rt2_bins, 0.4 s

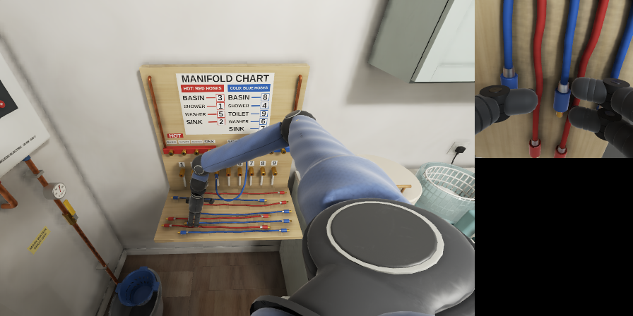R 760 -456 35, 16 12 -98, -70 71 -3, 29, tips 0 -27 159, 15 25 160, -15 25 160. Base. Head -48 37. Camera 116 -74 967, 53 -59 -60, -74 -67 0

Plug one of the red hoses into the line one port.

0 175 79 128 128 128 128 206 128 128 128 128 128 128 128 128 128 128 128 128 128 128
